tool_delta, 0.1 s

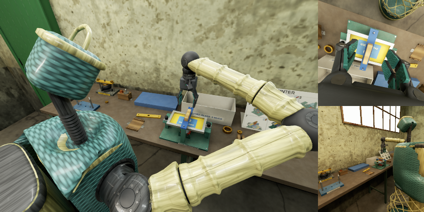R 138 464 691, 0 100 -2, -93 1 37, 70. Base. Camera 762, -2 57 82, 100 4 0

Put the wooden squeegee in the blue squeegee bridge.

done
